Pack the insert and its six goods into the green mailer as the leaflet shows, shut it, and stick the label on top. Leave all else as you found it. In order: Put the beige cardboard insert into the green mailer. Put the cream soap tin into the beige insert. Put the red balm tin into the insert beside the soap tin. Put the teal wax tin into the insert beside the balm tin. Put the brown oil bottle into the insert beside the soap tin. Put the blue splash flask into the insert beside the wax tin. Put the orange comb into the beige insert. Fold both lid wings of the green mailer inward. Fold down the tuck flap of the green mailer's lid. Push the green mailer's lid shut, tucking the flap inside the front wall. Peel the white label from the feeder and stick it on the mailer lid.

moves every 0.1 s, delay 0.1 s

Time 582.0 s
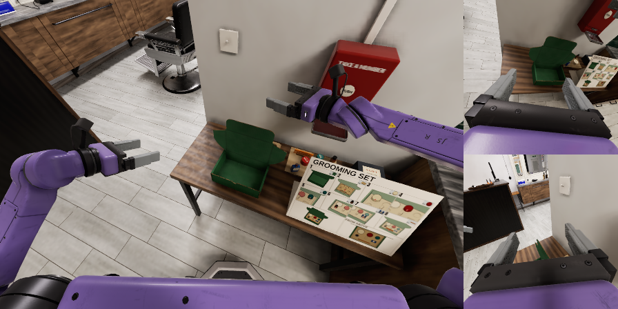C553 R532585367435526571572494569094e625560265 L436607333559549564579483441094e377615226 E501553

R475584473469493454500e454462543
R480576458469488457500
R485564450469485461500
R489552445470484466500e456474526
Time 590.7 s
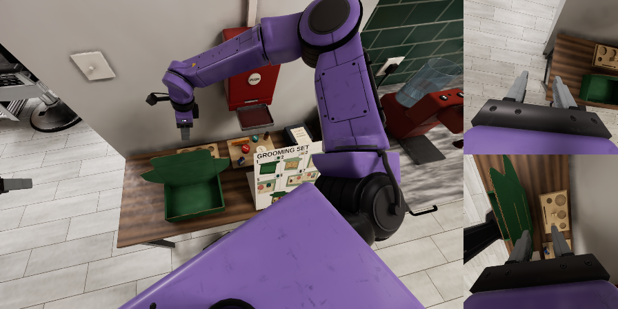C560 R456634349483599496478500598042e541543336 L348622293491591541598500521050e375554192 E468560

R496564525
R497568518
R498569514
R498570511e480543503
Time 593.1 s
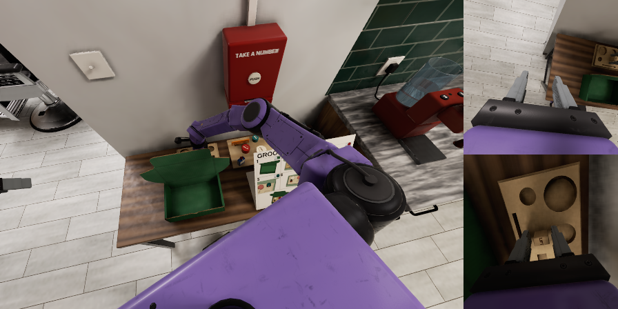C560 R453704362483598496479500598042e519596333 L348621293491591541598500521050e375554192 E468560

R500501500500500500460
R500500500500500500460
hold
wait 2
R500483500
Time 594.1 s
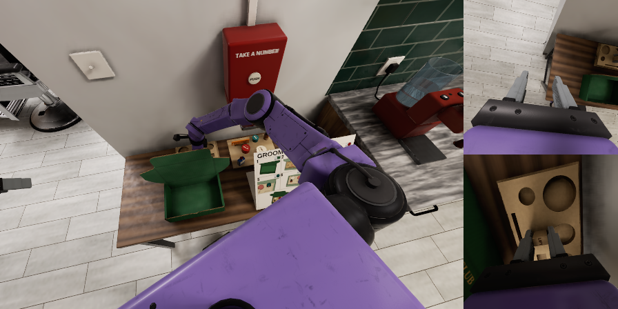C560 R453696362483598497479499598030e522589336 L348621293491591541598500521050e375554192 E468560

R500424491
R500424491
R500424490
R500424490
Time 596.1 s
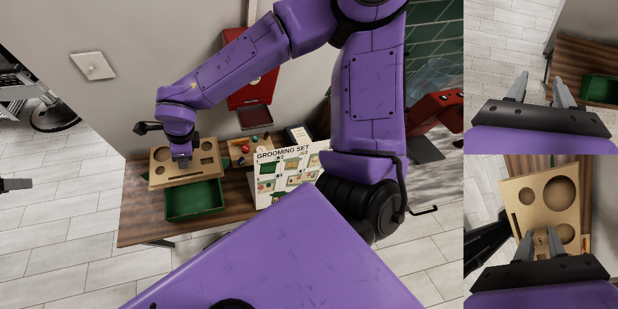C560 R462623311483599497479500598030e544530328 L348622293491591541598500521050e375554192 E468560

R501564467
R497570479
R494572489
R491573499
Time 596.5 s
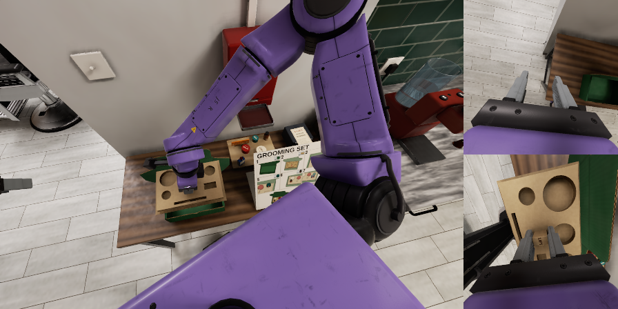C560 R463642299483599497480499598030e530533328 L348622293491591541598500521050e375554192 E468560

R489572505
R488569510e462546503
R489561511
R492542510
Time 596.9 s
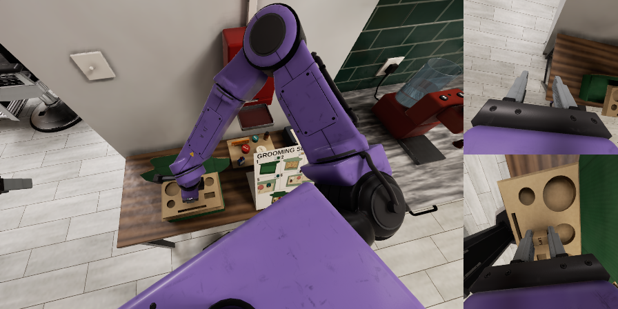C560 R460665299483599496479500598030e516547329 L348622293491591541598500521050e375554192 E468560

R496523506
hold
hold
hold
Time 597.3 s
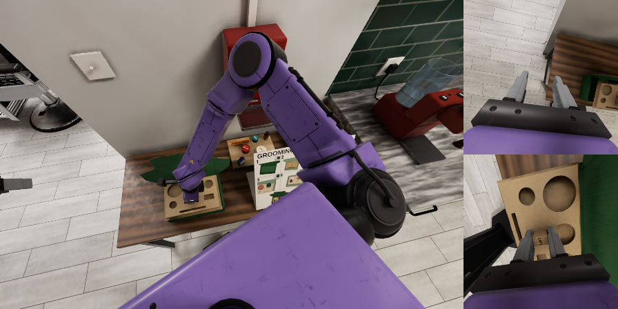C560 R458675301483598497479500598030e511555329 L348622293491591541598500521050e375554192 E468560

hold
hold
hold
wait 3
R498506508501500496500
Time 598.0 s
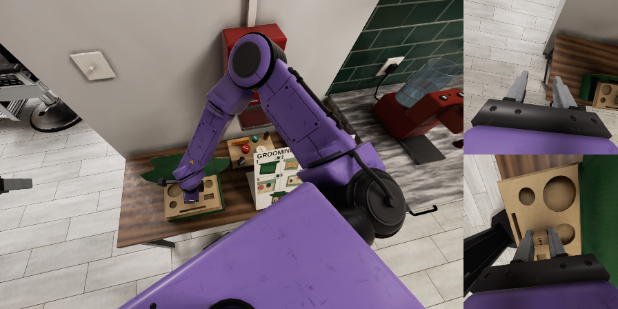C560 R458676301483598497479500598030e511555330 L348622293491591541598500521050e375554192 E468560

R497513516501500494500
R496518518501500493500
R497520515501501494500
R498519508
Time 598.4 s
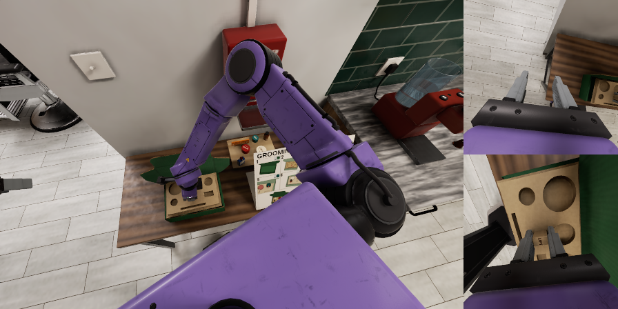C560 R457679305488599498479500598030e509557329 L348622293491591541598500521050e375554192 E468560

R498519503
R498519500
R497520500
R498522500500500501500
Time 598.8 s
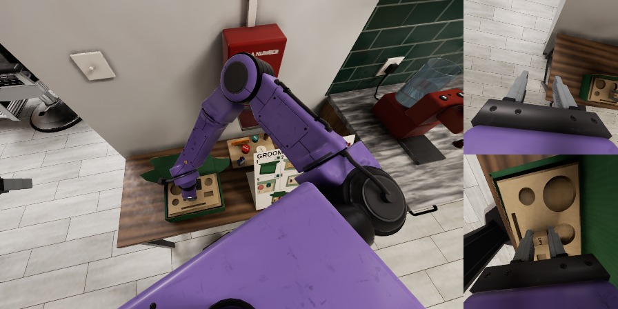C560 R456686307491600498480500598030e507563329 L348622293491591541598500521050e375554192 E468560

R499524500500500502500
R501527500499500505500
R502529500499500507500
R502529500499500507500
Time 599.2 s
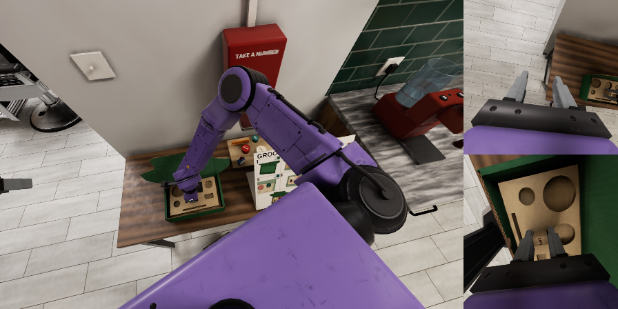C560 R456694307488599498480500598030e505569329 L348622293491591541598500521050e375554192 E468560

R502526500499500506500e501520501
R501522500e499518499
R501518500e498514498
R501512500
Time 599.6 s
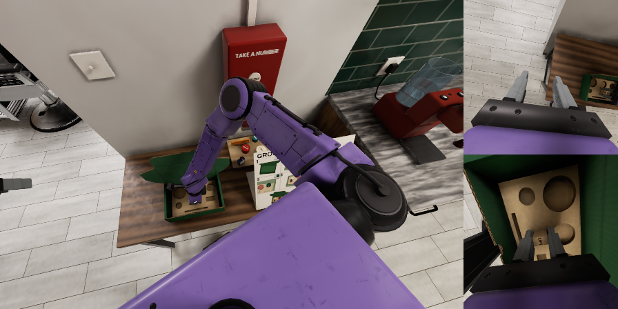C560 R456701307482598497480500598030e505576329 L348621293491591541598500521050e375554192 E468560

hold
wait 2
R500500500
hold
R497500500
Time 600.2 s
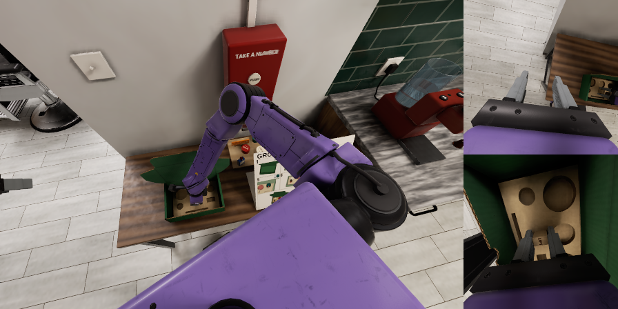C560 R457704307482598497480500598030e505578329 L348622293491591541598500521050e375554192 E468560

R493500499
R486500497
R478500495
R471500494
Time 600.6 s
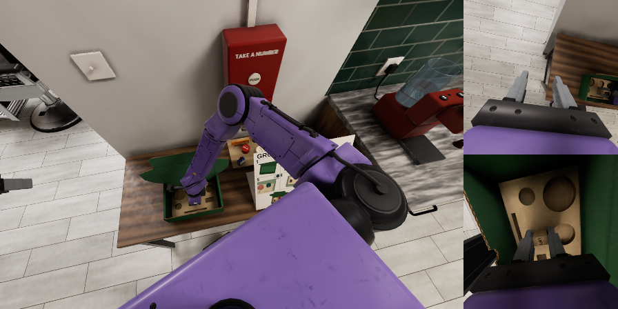C560 R454704306482598497480500598030e504579328 L348622293491591541598500521050e375554192 E468560

R467500493
R467500493
R467499493
R471500494
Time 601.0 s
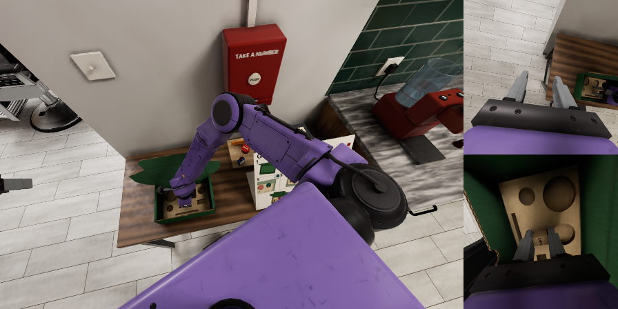C560 R444704304482598497480500598030e500582325 L348622293491591541598500521050e375554192 E468560

R476499495
R484500497
hold
R498500500
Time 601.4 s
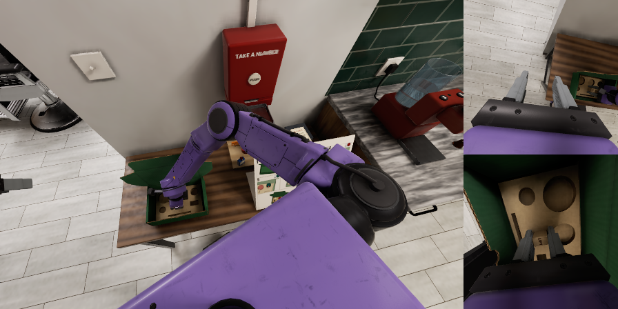C560 R437704303482598497480500598030e498585321 L348622293491591541598500521050e375554192 E468560

hold
hold
hold
hold
R500500500500500500510
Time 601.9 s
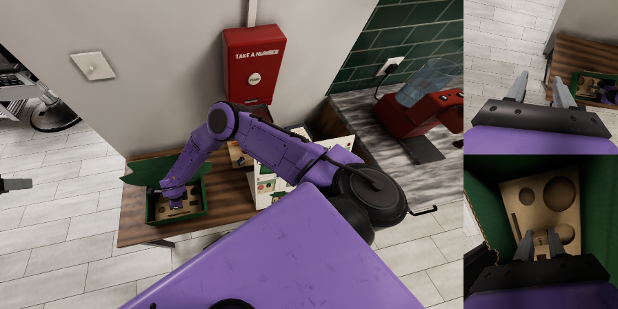C560 R437704303482598497480500598030e497586321 L348622293491591541598500521050e375554192 E468560

R500500500500500500509
hold
hold
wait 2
R500488500
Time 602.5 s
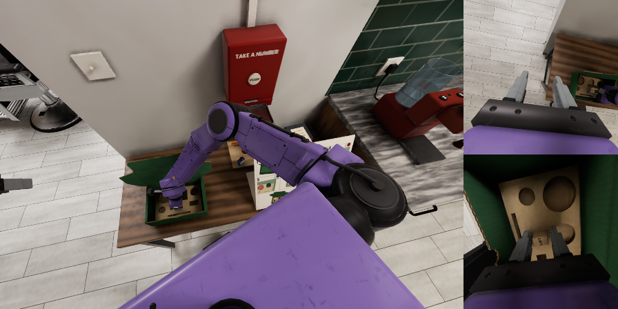C560 R437704303482598497480500598039e498586321 L348622293491591541598500521050e375554192 E468560

R500476500
R500461500
R500454500e505460508 Le500500501
R500453500e507459507
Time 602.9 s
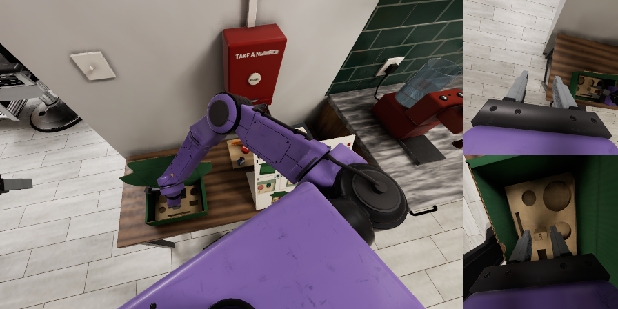C560 R437697303482598497480500598039e498581323 L348622293491591541598500521050e375554192 E468560

R500458500
R501471499
hold
hold
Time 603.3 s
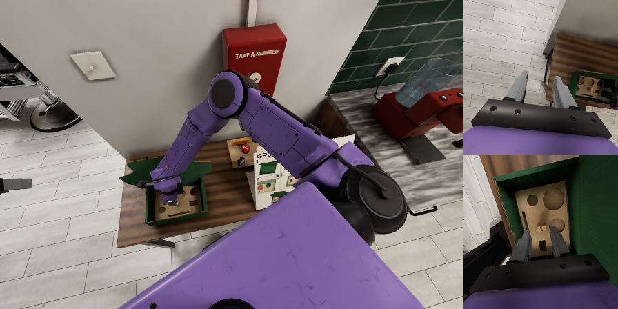C560 R437684303482598497480500598039e500569325 L348622293491591541598500521050e375554192 E468560

R500499500
hold
hold
Re505507505
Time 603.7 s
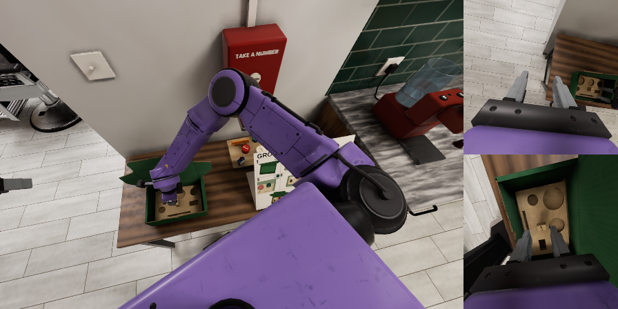C560 R437684303482598497480500598039e500568325 L348622293491591541598500521050e375554192 E468560

R500500499e516518514
Re525533520 Le500500500
Re531543522
Re534549519
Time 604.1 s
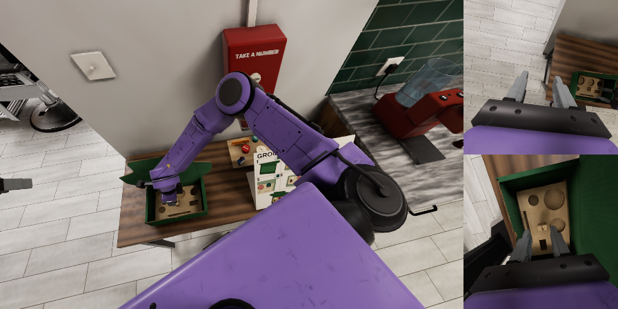C560 R437684302482598496480500598039e504572328 L348622293491591541598500521050e375554192 E468560

Re534551514
Re533553508
Re530553502
Re528553496
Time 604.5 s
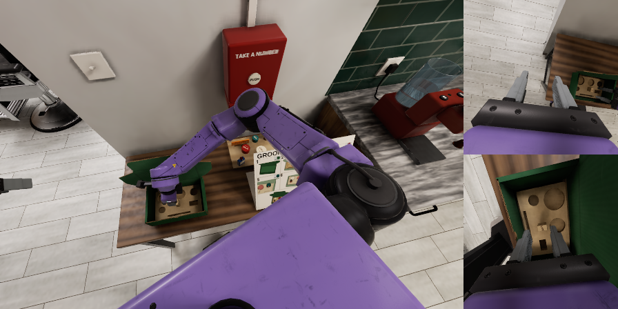C560 R437684302482598496480500598039e514588333 L348622293491591541598500521050e375554192 E468560

Re523544494
R501501502
hold
hold
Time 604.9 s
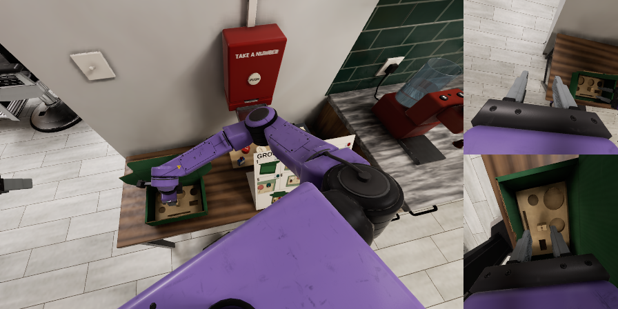C560 R437684302482598496480500598039e521602332 L348622293491591541598500521050e375554192 E468560

hold
hold
R504480501500500500533
R508461503
R513440506e518471518
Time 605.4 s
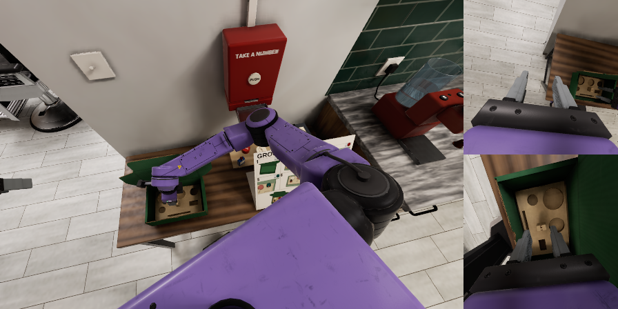C560 R437683303482598497480500598040e522603332 L348622293491591541598500521050e375554192 E468560

R518432507
R522428508
R525428510
R529429512
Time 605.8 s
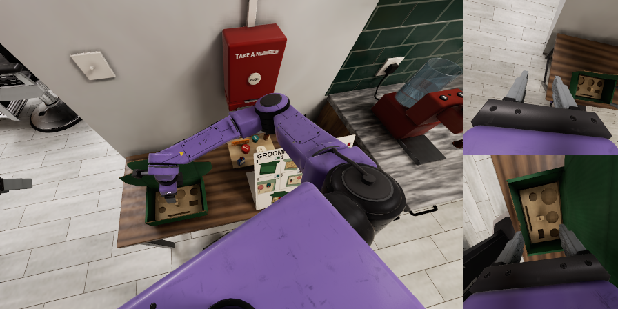C560 R442664305481598497480500598072e528593338 L348622293491591541598500521050e375554192 E468560

R533431514499500499500
R538434516
R543438518
R548443521
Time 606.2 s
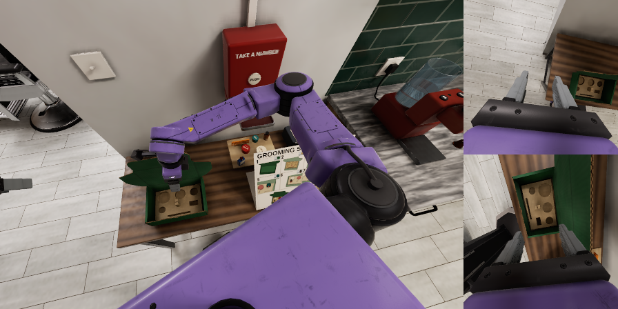C560 R451642309481598496480500598072e539581342 L348622293491591541598500521050e375554192 E468560

R552448523499500500500e560477498
R557455526e568484493
R560462528499500501500
R564470530499500502500
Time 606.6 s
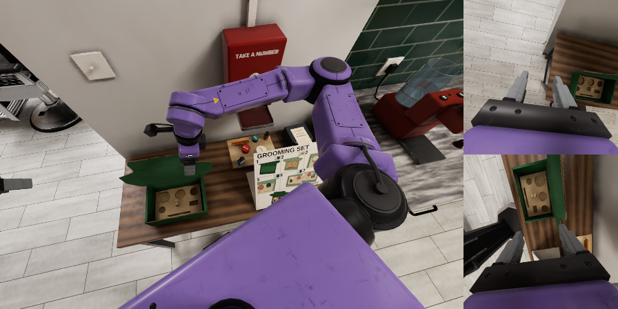C560 R467625316481598496480500598072e558573343 L348622293491591541598500521050e375554192 E468560

R567477530499500502500
R569484531499500502500
R569490532499500502500
R569496532499500502500
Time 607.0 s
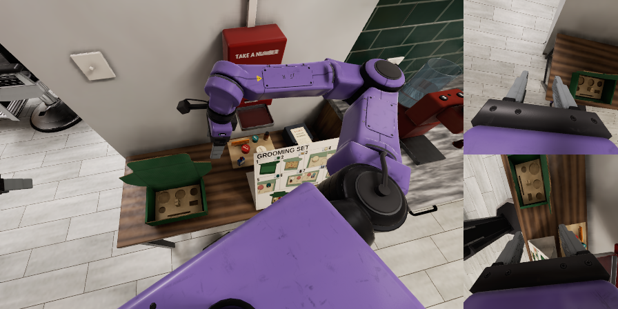C560 R487617326478597495480500598072e582571335 L348622293491591541598500521050e375554192 E468560

R570501532499499502500
R570506532499500502500
R570511532499500502500
R569515532499500502500
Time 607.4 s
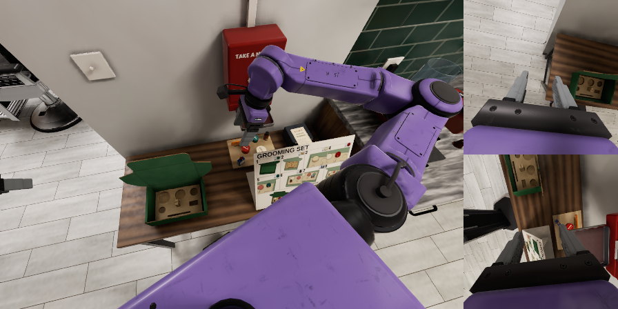C560 R508616336475597494480501598072e603573319 L348622293491591541598500521050e375554192 E468560

R569518532499500502500
R568520532499500502500
R568522533500500502500e519500462
R567523533500500502500
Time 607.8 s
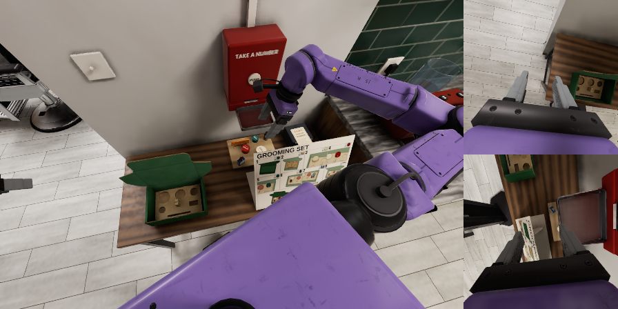C560 R529621346472596493480501598072e613575302 L348622293491591541598500521050e375554192 E468560

R567525533500500502500
R566526532500500502500
R565528532499500502500
R563530533499500503500
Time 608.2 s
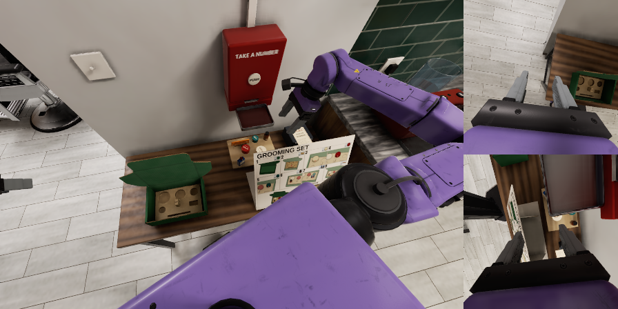C560 R550628356469595493479501598072e617575294 L348622293491591541598500521050e375554192 E468560

R561533534499500503500
R558538534499500504500
R553543533499500504500
R541551531500500504500
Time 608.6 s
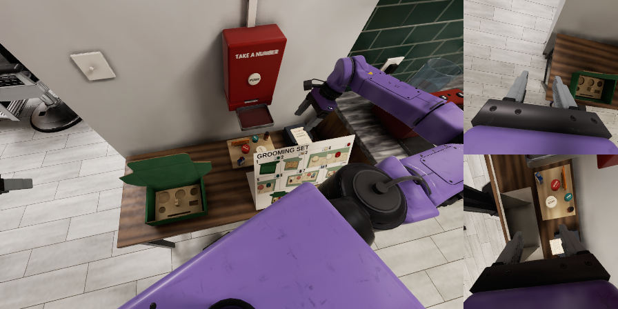C560 R569638367466593491479502598072e617575294 L348622293491591541598500521050e375554192 E468560

R525558528500500505500
R500561521500500505500
R476561512500500505500
R456555503501500504500
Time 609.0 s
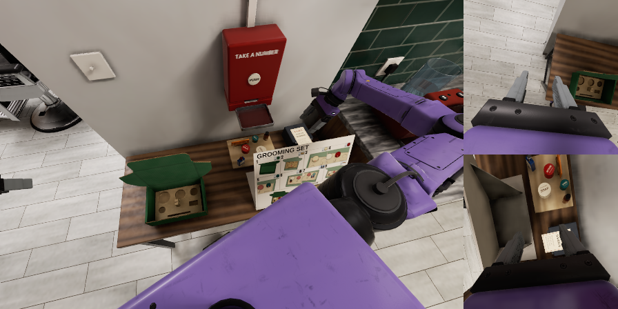C560 R579655376460591490479502598072e613577303 L347622293491591541598500521050e375554192 E468560

R444551496501500504500
R438547493500501504500
R436545491500501504500
R435544491500501504500e473511530
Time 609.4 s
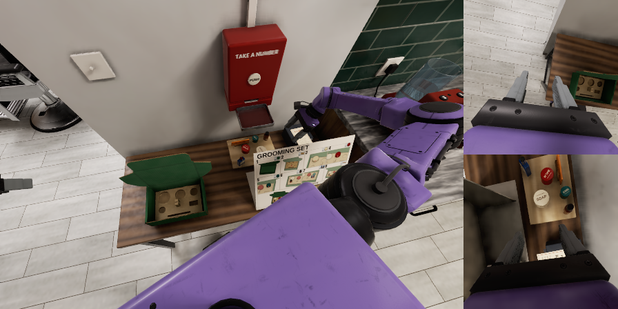C560 R564672376456589489478501598072e607578313 L348622293491591541598500521050e375554192 E468560

R436543490500500504500
R441538490500500504500
R449530490
R464519493
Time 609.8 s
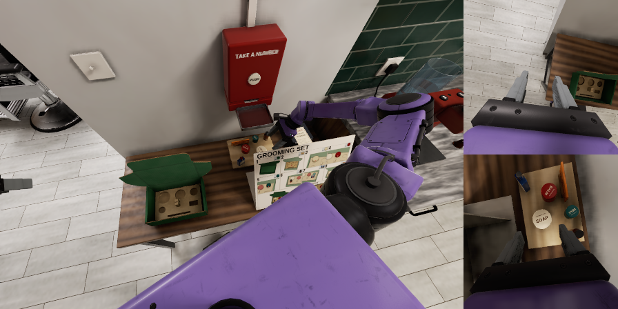C560 R547684374453588489478500598072e598582323 L348622293491591541598500521050e375554192 E468560

hold
hold
hold
hold
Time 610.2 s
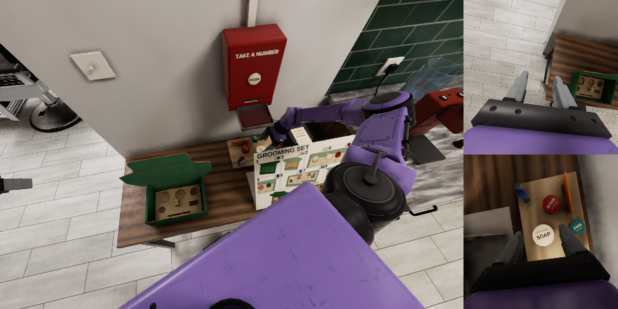C560 R536690372451587489478500598072e594584326 L348622293491591541598500521050e375554192 E468560

hold
R500509500
R500518500
R500526500
R500528501
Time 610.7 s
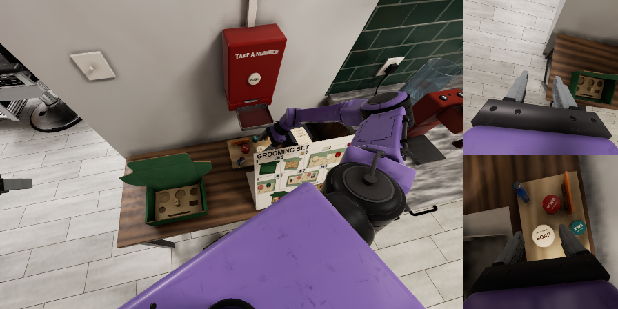C560 R536692372451587489478500598072e593585327 L348622293491591541598500521050e375554192 E468560

R500526500
R500521500
R500514499
hold
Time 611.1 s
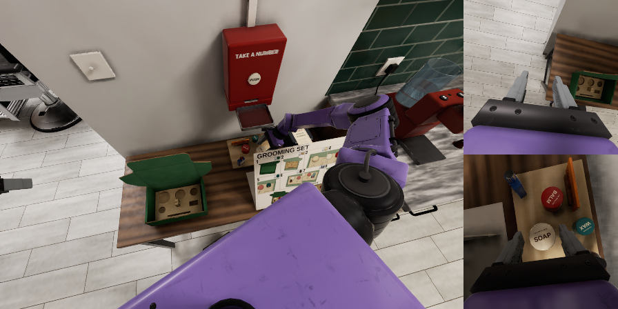C560 R536700372451587489478500598072e588589329 L348622293491591541598500521050e375554192 E468560

hold
R500500500500500500460
R500500500500500500460
R500500500500500500460
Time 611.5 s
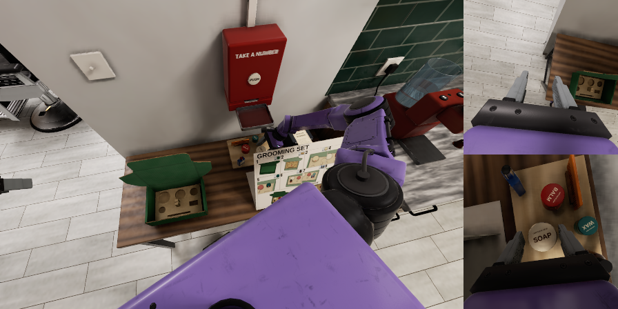C560 R536702372451587489478500598055e588591329 L348622293491591541598500521050e375554192 E468560

R500500500500500500490
R500500500500500500490
R500500500500500500490
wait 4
R501482501
R505464502
R519452508500504500500
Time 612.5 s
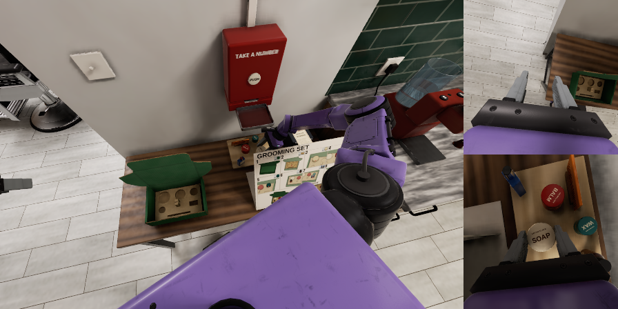C560 R536700372451587489478500598054e588590329 L348622293491591541598500521050e375554192 E468560

R536451514500507500500
R552456520500510500500
R560461523499512501500
R564464525499512501500
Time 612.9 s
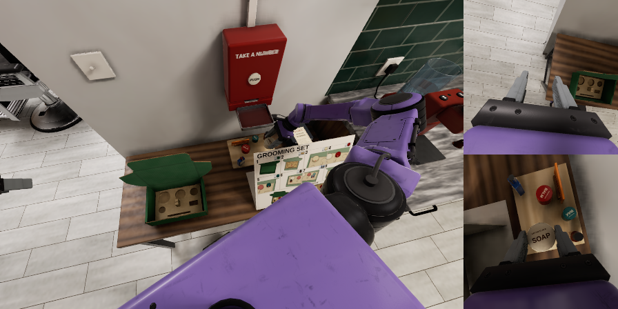C560 R545687376451587493484499599054e597582324 L348622293491591541598500521050e375554192 E468560

R564465525499513501500
R564464525500513500500
R562461524500513500500
R555454520500515500500
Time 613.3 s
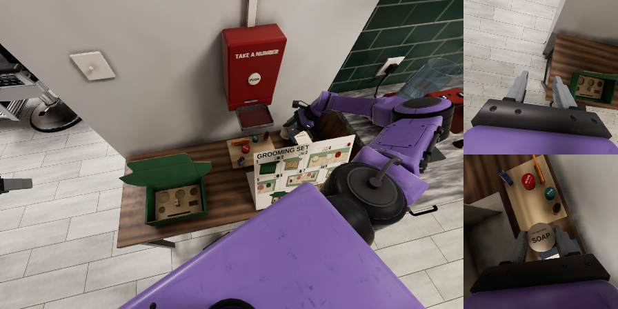C560 R564676383450586499498500600054e604579317 L348622293491591541598500521050e375554192 E468560

R542445513500516500500
R519439501500517500500
R495435489500516500500
R474438479500511500500e522493457
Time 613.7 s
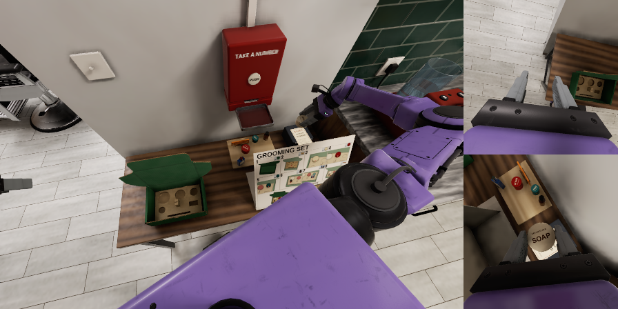C560 R579660388450586507515500599054e610577308 L348622293491591541598500521050e375554192 E468560

R460442474e516492464 Le500499500
R451448471
R446453469499500500500
R442456468499500500500
